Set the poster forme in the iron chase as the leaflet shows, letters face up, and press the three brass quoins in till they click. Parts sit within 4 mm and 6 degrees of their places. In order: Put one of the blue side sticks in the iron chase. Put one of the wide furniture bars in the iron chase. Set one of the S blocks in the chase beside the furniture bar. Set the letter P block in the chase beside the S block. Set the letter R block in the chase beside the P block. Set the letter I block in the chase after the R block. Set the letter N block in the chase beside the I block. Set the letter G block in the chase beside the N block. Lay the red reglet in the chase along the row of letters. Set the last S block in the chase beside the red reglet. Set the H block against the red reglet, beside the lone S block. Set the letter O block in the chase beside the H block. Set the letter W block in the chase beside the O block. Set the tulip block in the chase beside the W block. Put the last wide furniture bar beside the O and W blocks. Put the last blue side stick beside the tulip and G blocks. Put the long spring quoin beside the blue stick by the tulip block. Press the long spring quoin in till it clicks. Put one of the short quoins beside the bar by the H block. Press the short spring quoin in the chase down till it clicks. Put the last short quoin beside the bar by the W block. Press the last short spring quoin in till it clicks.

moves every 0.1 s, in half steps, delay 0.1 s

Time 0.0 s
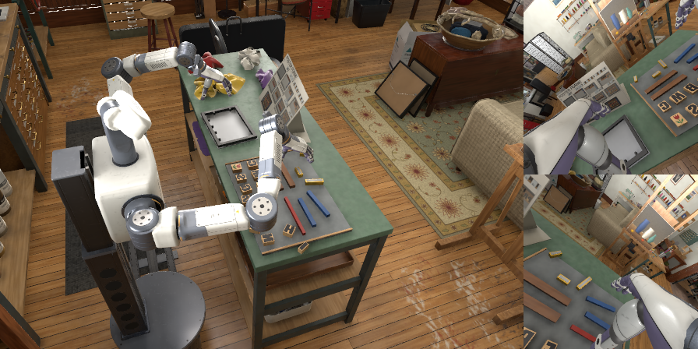C544 R544753533500600500594500533096t515488623i521606624m504606625r487607622l472604602e513727444 L464734609500600500406500467096t515512623i521394624m504394625r487393622l472396602e363712613

hold
B500503494
B500512480
B500523462
B499532448
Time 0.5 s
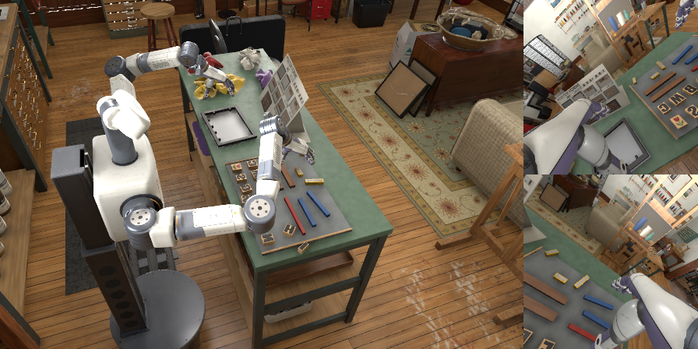C544 R545753528500600500596500528096t515488623i521606624m504606625r487607622l472604602e509727442 L470733609500600500404500472096t515512623i521394624m504394625r487393622l472396602e369712619

B498537441
B496536441
B495530449
B496521463
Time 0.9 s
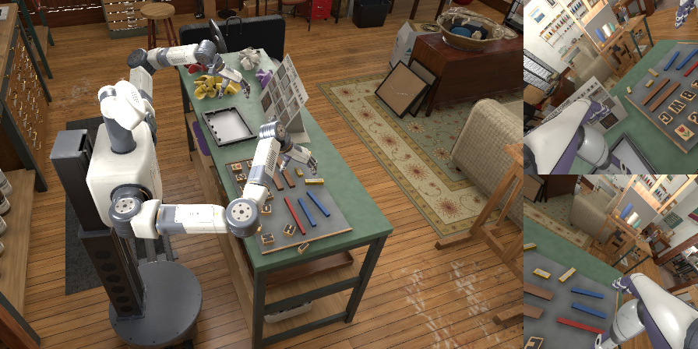C544 R546753516500600500599500511096t515488623i521606624m504606625r487607622l472604602e496727437 L485734609500600500401500489096t515512623i521394624m504394625r487393622l472396602e388712635

B498510482
hold
hold
hold
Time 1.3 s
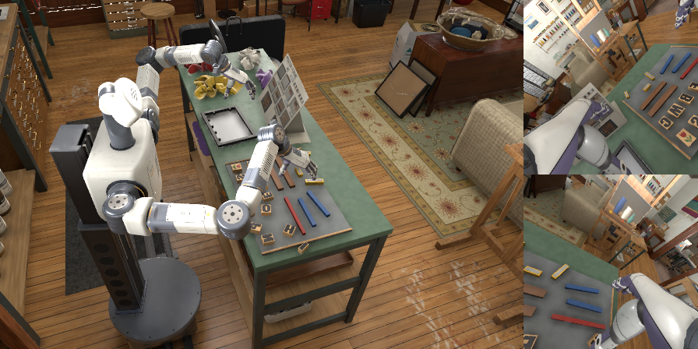C544 R546753513500600500600500508096t515488623i521606624m504606625r487607622l472604602e493727436 L488734608500600500400500492096t515512623i521394624m504394625r487393622l472396602e392712638

hold
hold
hold
hold
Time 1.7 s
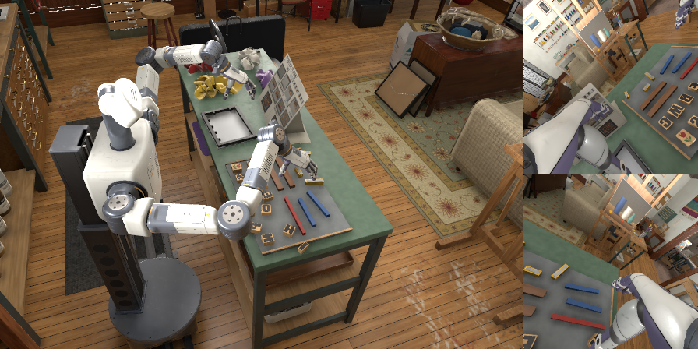C544 R546753514500600500600500508096t515488623i521606624m504606625r487607622l472604602e493727436 L488734608500600500400500492096t515512623i521394624m504394625r487393622l472396602e392712638

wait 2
Li501500500r500505501
Lm501500500r500528499l501515506
Li502500500m502500500r501560478l505546502
Lr502557452l507562477
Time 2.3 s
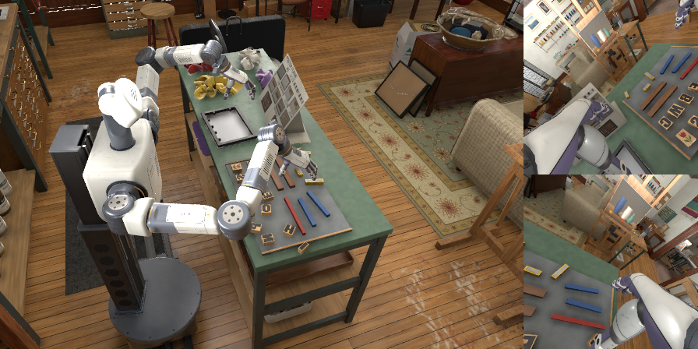C544 R546753513500600500600500508096t515488623i521606624m504606625r487607622l472604602e493727436 L488734608500600500400500492096t515512623i522395624m505394625r487414622l473406607e392712638

Lr504532448l506545454
Lr502506468l503516461
Lr500500489l500501479
Ll501500496
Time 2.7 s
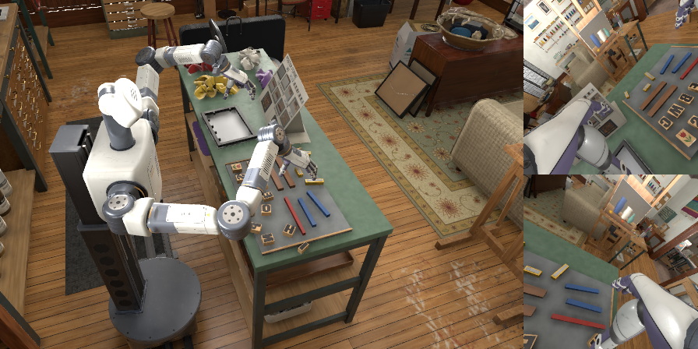C544 R546753513500600500600500508096t515488623i521606624m504606625r487607622l472604602e493727436 L488734608500600500400500492096t515512623i523394624m506394625r490460567l478461564e392712638

R497500495 L497506499t500491501i500512501m500509500l501500497
R491498480 L492524498t500488501i500515501m500512500
R483498466 L487538494500498500500t500486501i501513500m500512500e523594516
R478496455 L487550486t500488500i501511500m500512500e559652514
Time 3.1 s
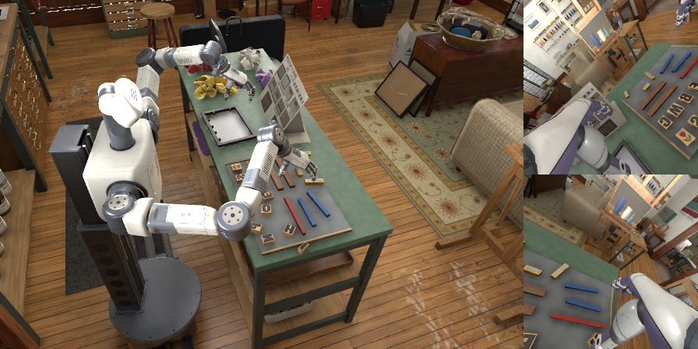C544 R544753511500600500600500508096t515488623i521606624m504606625r487607622l472604602e493728432 L487737608500600500400500492082t515502624i523408625m506404625r490460566l479461560e393722640

R472496444 L490562478500498500500t500487500i500512500m500512500e567662500
R470494436 L491574473500496500500t500488500i500512500m500512500e544636488
R465494423 L492584466501494502500t500489500i500512500m500512500e519596484
R454490404 L504592447501494502500t500490500i500512500m500512500e507554489
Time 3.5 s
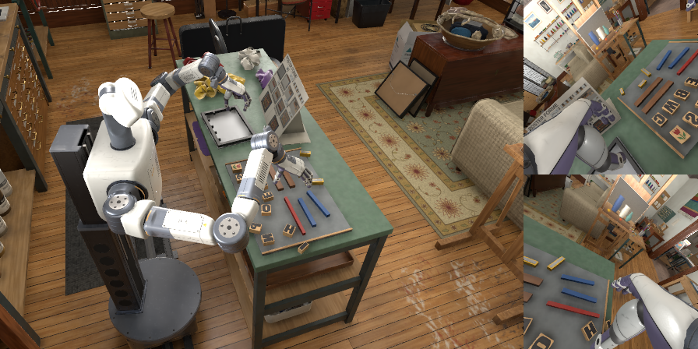C544 R539752500500600500600500508096t515488623i521606624m504606625r487607622l472604602e490729419 L485750604501600499401501489052t515487624i524422625m506419625r490460566l479461560e403750638

R447490392 L520596431501494502500t500491500i500505500m500512500e518522494
R450492397 L533582425501494502500t500491500i500505500m500505500e543522491
R457496410 L542564429500494500500t500497500m500504500
R460494415 L551552429500494500500t500497500i500502500
